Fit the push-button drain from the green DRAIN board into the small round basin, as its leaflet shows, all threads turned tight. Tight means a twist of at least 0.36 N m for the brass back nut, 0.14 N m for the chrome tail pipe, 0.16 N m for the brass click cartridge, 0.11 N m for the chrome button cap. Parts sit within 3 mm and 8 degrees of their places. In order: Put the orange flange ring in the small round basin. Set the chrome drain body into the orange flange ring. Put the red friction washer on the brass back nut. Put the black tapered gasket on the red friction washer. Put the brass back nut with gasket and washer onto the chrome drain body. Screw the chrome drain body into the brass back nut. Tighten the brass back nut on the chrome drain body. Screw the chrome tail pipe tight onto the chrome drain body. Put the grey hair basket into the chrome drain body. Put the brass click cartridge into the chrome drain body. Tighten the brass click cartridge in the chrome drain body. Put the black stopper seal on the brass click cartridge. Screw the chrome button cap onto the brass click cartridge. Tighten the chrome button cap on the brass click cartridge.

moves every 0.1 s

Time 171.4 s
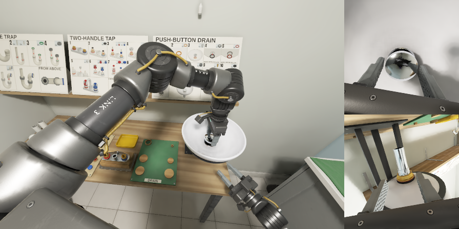C539 R560643327449500586414500449056e613634207 L546618350500600501492499600060e488530337 E521540

L500500500500522500500e501493497
L500500500500545500500
L500500500500556500492
L500500500500558500500e503486493
L500500500500557500500
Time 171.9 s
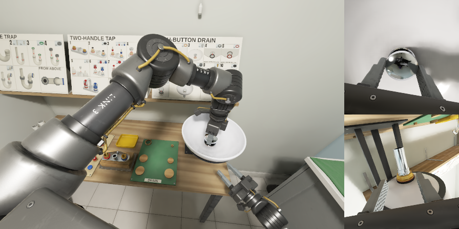C539 R560643328449500586414500449056e613634208 L546618350500600500551499586059e489525335 E521540

L500500500500557500500
L500500500500558500500e502494496
L500500500500558500500e501499499
L500500500500558500500e500500500
L500500500500558500500e501501500
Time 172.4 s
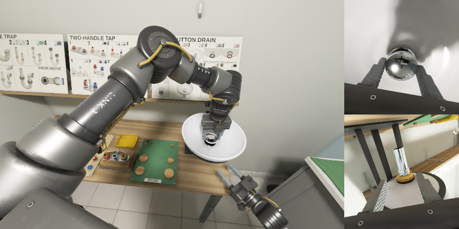C539 R560643327449500586414500449056e614634207 L546618350501600500600499492059e490522333 E521540

L500500500500558500500e501501500
L500500500500558500500e501501500
L500500500500558500500e501501500
L500500500500558500500e501501500
L501500500500558500500e501500499
